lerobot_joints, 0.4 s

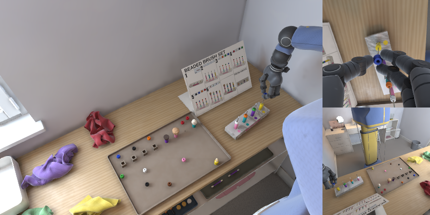R joints 90 88 -110 101 -68 -5 -56, 534 -740 175, 4 -1 -100, -93 37 -4, 8, tips 0 -16 176, 15 17 177, -15 11 178. Torso joints 877. Base. Camera 133 215 1258, 50 -36 -79, -64 -77 -6
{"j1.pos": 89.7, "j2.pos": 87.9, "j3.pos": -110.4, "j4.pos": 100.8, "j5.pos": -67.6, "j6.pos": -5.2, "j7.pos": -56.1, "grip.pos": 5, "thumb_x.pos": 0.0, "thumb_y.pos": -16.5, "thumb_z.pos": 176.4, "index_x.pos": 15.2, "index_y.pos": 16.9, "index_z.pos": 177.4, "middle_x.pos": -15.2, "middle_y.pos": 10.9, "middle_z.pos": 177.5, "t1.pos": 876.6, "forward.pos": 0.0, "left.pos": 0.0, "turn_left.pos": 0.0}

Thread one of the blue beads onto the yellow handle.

{"j1.pos": 87.8, "j2.pos": 87.3, "j3.pos": -111.1, "j4.pos": 100.2, "j5.pos": -65.0, "j6.pos": -5.5, "j7.pos": -56.2, "grip.pos": 0, "thumb_x.pos": 0.0, "thumb_y.pos": -13.3, "thumb_z.pos": 175.0, "index_x.pos": 15.2, "index_y.pos": 14.6, "index_z.pos": 176.7, "middle_x.pos": -15.2, "middle_y.pos": 8.2, "middle_z.pos": 176.4, "t1.pos": 876.6, "forward.pos": 0.0, "left.pos": 0.0, "turn_left.pos": 0.0}
